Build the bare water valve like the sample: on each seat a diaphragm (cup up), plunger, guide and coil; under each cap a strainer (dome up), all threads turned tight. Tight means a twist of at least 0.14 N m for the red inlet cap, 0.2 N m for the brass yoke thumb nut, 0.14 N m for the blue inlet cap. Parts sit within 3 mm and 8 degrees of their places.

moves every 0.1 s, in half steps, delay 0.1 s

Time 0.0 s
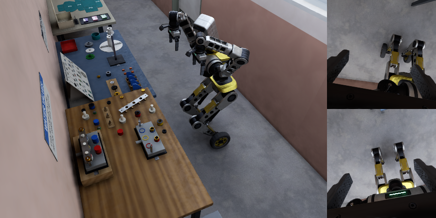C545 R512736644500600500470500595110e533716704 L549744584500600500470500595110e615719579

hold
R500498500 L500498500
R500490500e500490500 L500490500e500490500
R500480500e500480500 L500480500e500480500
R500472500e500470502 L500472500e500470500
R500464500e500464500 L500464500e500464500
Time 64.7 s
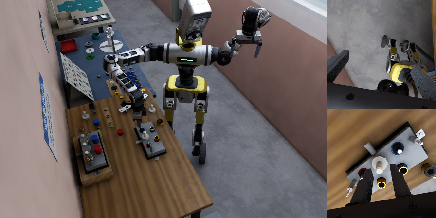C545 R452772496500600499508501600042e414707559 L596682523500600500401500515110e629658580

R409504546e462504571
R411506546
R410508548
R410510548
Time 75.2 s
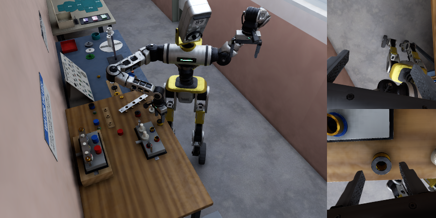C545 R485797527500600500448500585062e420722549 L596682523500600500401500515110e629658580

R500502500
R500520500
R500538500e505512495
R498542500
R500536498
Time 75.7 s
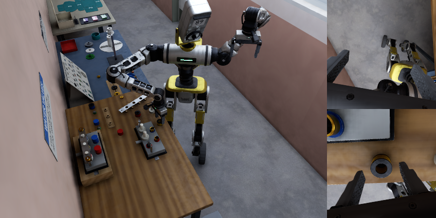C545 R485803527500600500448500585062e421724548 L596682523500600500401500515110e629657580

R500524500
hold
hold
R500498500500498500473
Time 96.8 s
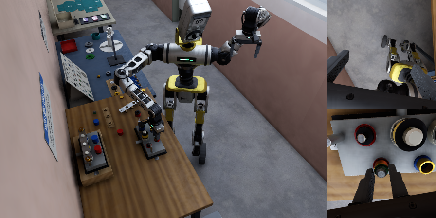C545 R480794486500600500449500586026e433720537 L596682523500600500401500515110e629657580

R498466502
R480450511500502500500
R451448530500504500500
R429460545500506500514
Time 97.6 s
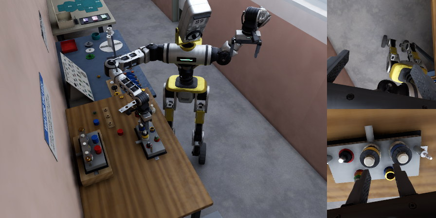C545 R459781500500600500455500589040e414714558 L596682523500600500401500515110e629657580

R416508555502512500500e456498581
R416510555502512500500
R416512553500510500500
R414514555500510500500
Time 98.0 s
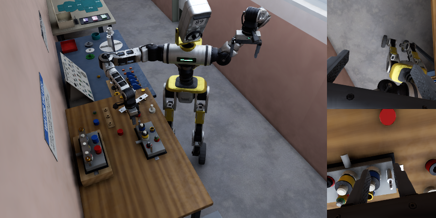C545 R440783512500600500463500593040e405715577 L596682523500600500401500515110e629658580

R416516555502512500500
R416516555502512502500
R414518553500510502500
R416518553500510500500
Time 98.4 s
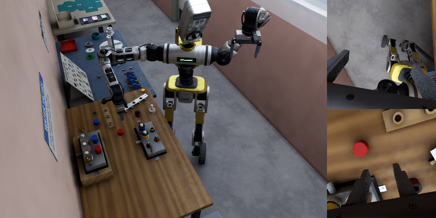C545 R419787526500600500471500596040e402719595 L596682523500600500401500515110e629658580

R416520553502512500500
R416520553502512500500
R416520553500510500500
R416522553500510502500
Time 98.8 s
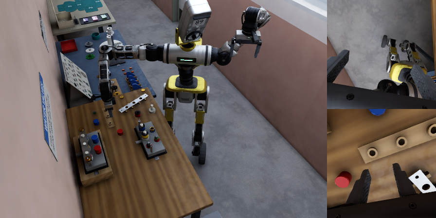C545 R403791536501600500479500598040e403720608 L596682523500600500401500515110e629658580

R416522553500510502500
R418522553500510500500
R418524553500510500500e509508523
R427522546
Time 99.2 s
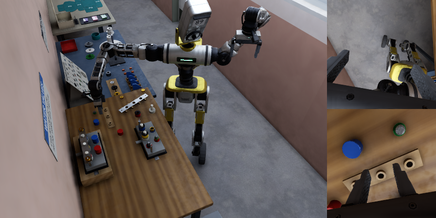C545 R384796548500600500486500599040e404721615 L596682523500600500401500515110e629658580

R442516536500504502500
R464510523
R485504508
hold
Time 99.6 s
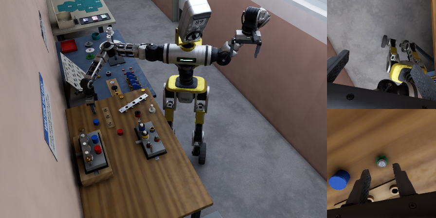C545 R373799555500600500489500599040e404722616 L596682523500600500401500515110e629658580

hold
R502516500
R500530498
R500534498
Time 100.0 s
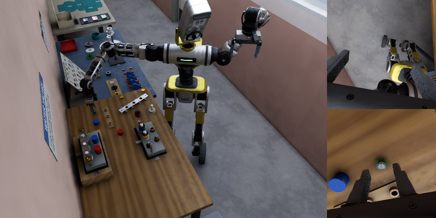C545 R373803555500600500489500599040e404721615 L596682523500600500401500515110e629658580

R500530500
R500518500
hold
hold
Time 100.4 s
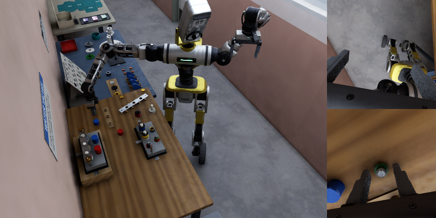C545 R373807555500600500489500599040e403721613 L596682523500600500401500515110e629658580

R500498502500500500474
hold
R500500500
hold
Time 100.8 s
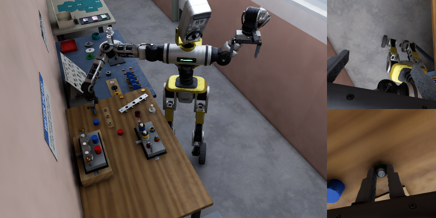C545 R373807555500600500489500599017e404721613 L596682523500600500401500515110e629658580

hold
R500500500500500500497
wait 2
R509482495
R522462489
R545454478500496500500
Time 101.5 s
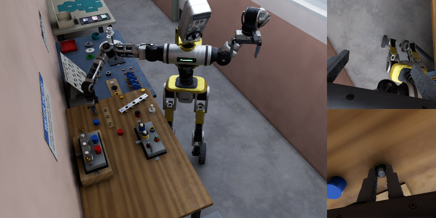C545 R375803554500600500489500599017e404721615 L596682523500600500401500515110e629658580

R567454467500494498500
R580456459500494498500
R585460457500492500500
R585462457500490500500
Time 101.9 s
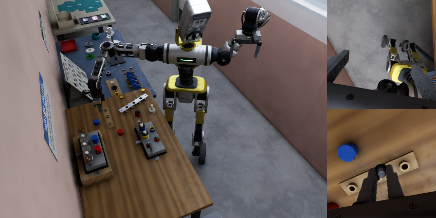C545 R392793546499600500484500599017e404721615 L596682523500600500401500515110e629658580

R584466459500488498500
R585468457500488498500
R585470457500490500500
R587470458500488500500
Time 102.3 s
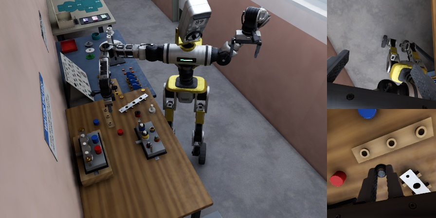C545 R411785536499600500475500597017e402720607 L596682523500600500401500515110e629658580

R587472456500488498500
R587474456500490498500e499484431 Le502500500
R587476456500490500500
R587476456500488500500
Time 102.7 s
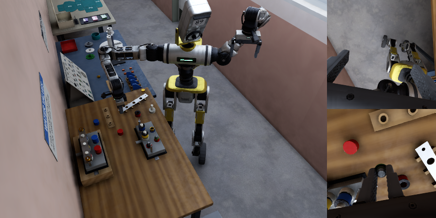C545 R430779526500600500467500594017e402717592 L596682523500600500401500515110e629658580

R589482458500488498500
R589484456500488498500
R589486456500488500500e526478415
R589490456498488500500
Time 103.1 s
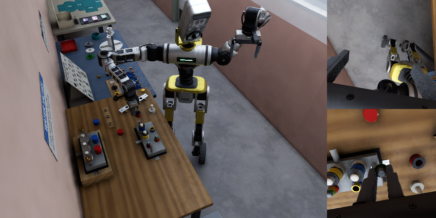C545 R450776516500600501458499591017e407713573 L596682523500600500401500515110e629658580

R589498456498490500500
R589512456500490498500
R582524459500492498500
R556534472500494500500
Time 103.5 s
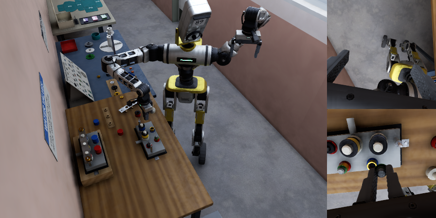C545 R471779506500600501451499587017e417712554 L596682523500600500401500515110e629658580

R528540486
R509526495
R502508498
hold
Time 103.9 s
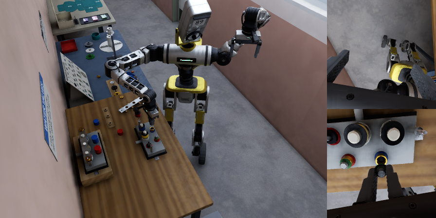C545 R473783505500600500451500587017e419715550 L596682523500600500401500515110e629658580

hold
R498516500
R498530500
R500538500
R500538500e503510496
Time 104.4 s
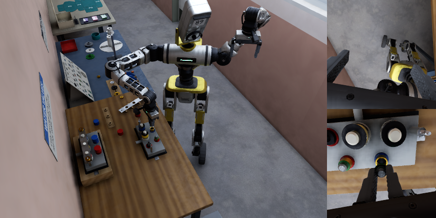C545 R473789504500600501450499587017e420717550 L596682523500600500401500515110e629658580

R500532502
R500522500
R500512500
hold
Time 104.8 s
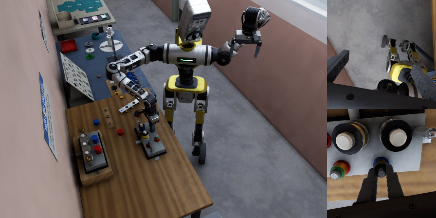C545 R473794505500600501451499587017e420719549 L596682523500600500401500515110e629658580

hold
R500502500500500500510
R500502500500500500509
hold
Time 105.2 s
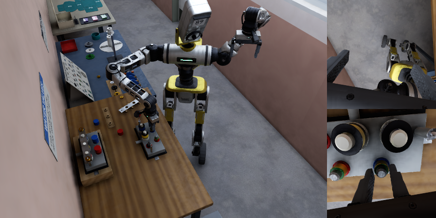C545 R473794505500600500450499587026e420719549 L596682523500600500401500515110e629658580

hold
R500486500
R500464500
R486444502
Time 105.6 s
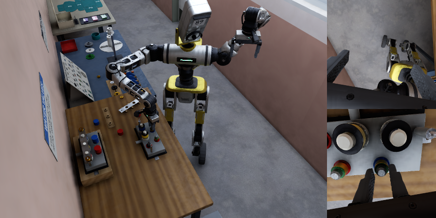C545 R473790505500600500450500587026e420717549 L596682523500600500401500515110e629658580

R459432502
R433440505500498500532
R412464506
R402490507500498500500
